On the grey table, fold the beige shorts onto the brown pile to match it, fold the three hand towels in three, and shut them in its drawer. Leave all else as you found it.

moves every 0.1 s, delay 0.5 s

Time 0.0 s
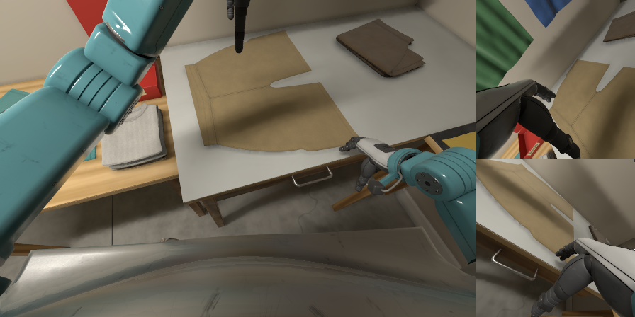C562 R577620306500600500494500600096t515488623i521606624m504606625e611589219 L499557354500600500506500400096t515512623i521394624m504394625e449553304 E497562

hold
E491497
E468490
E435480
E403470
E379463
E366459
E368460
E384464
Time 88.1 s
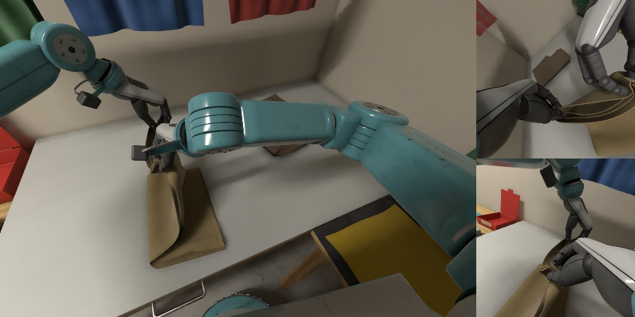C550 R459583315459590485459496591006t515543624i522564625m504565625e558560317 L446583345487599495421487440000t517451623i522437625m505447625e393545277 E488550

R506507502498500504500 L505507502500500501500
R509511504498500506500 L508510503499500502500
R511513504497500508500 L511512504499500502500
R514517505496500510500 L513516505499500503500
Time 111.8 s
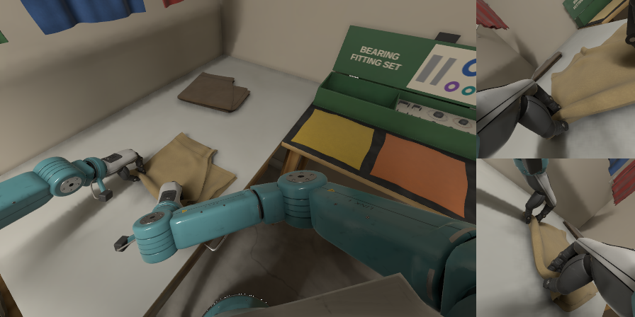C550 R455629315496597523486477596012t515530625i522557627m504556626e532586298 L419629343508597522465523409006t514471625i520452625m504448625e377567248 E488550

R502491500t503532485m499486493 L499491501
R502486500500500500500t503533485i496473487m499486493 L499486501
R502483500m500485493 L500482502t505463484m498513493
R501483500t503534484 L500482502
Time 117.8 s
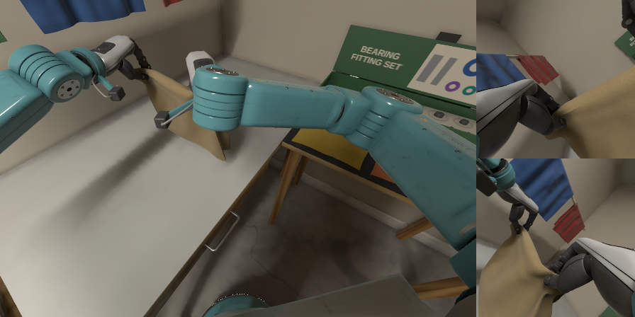C550 R478561354486581557481441579003t517533625i521550626m506551627e560554318 L438561377516577562480564426003t515467624i522451625m504449626e388558269 E488550

hold
hold
hold
hold
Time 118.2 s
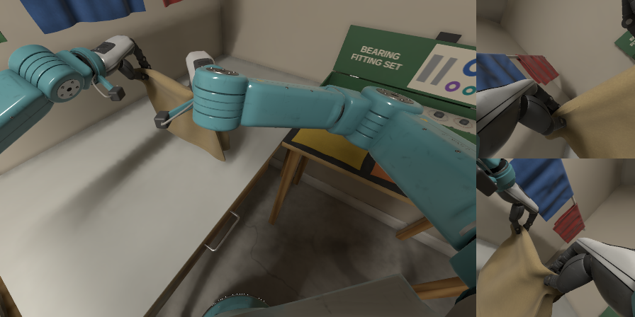C550 R478561354486581557481441579003t517533625i521550626m506551627e560554318 L438561377516577562480564426003t515467624i522451625m504449626e388558269 E488550

hold
hold
hold
hold
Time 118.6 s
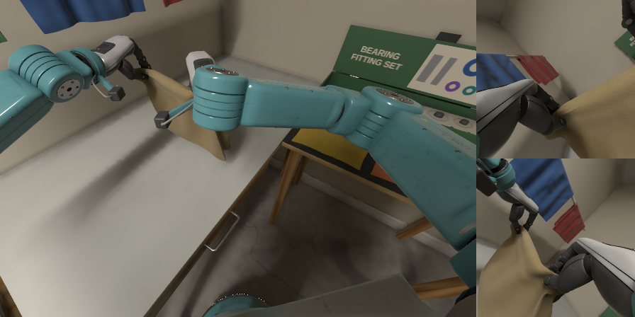C550 R478561354486581557481441579003t517533625i521550626m506551627e560554318 L438561377516577562480564426003t515467624i522451625m504449626e388558269 E488550

hold
hold
hold
B501499500
B505496500
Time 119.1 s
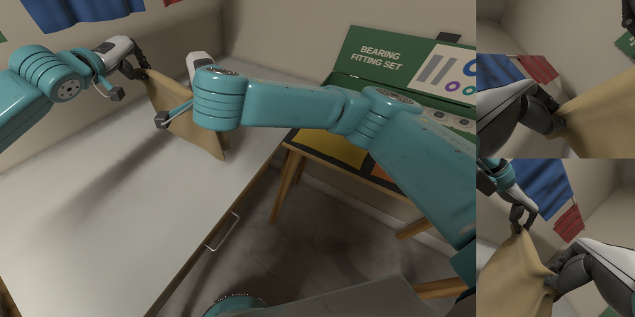C550 R478561354486581557481441579003t517533625i521550626m506551627e560554318 L438561377516577562480564426003t515467624i522451625m504449626e388558269 E488550

B511490500
B519483500
B526477500
B533472500
B538467500
B542463500
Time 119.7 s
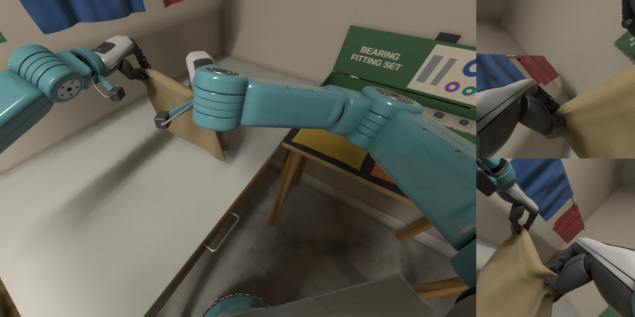C550 R478561354486581557481441578003t517533625i521550626m506551627e561554319 L438561377517577562480564426003t515467624i522451625m504449626e389558270 E488550

B546460500
B548458500
B549457500
B549457499
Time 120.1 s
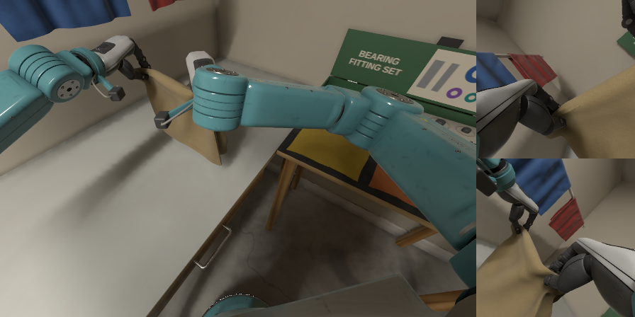C550 R478561354486581557481441579003t517533625i521550626m506551627e562554321 L438561377517577562480564426003t515467624i522451625m504449626e390558272 E488550

B548458499
B545461500
B542464500
B538467500
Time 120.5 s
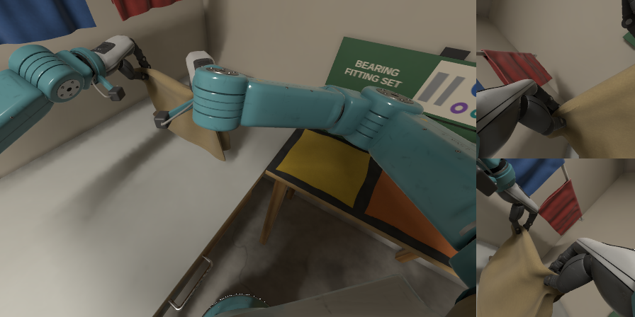C550 R478561353486581557481441579003t517533625i521550626m506551627e562554321 L438561377517577562480564426003t515467624i522451625m504449626e390558272 E488550

B532472500
B526478500
B519484500
B511490500
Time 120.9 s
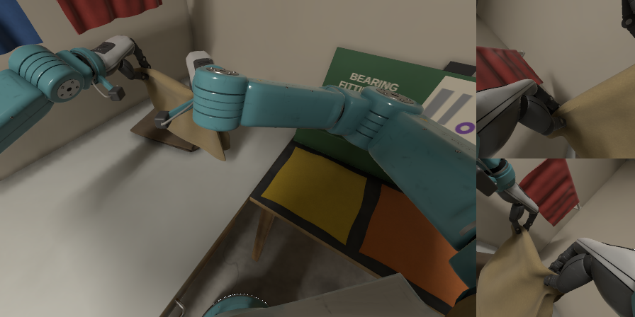C550 R478561353486581557481441579003t517533625i521550626m506551627e560554318 L438561377516577562480564426003t515467624i522450625m504449626e388558269 E488550

B504496500
hold
L499499498
hold
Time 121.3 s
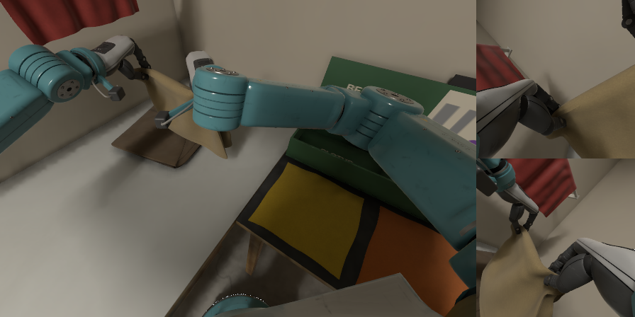C550 R478561353486581557481441579003t517533625i521550626m506551627e560554319 L438561377516577562480564426003t515467624i522450625m504449626e389558270 E488550

hold
hold
hold
R500500500
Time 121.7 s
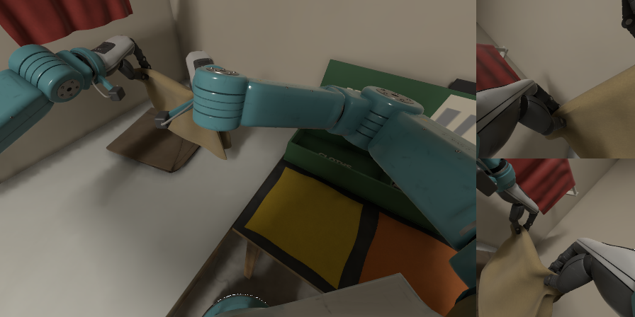C550 R478561354486581557481441579003t517533625i521550626m506551627e560554318 L438561377516577562480564426003t515467624i522450625m504449626e388558269 E488550

L500500500
hold
R500499499 L500499500
R500498499e499502502 Le499502502
